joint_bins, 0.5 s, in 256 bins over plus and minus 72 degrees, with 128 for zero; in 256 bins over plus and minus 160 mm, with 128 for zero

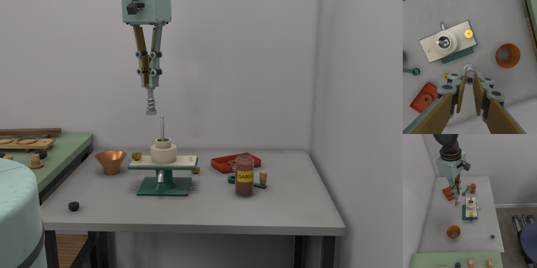R joints 54 45 86 0 48 20, 542 -716 309, 1 -1 -100, 96 27 0, 15. Torso joints 150. Base. Camera -550 45 512, 72 -64 -27, -66 -75 -1

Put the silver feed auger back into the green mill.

131 121 136 128 127 90 1 128 128 128 128
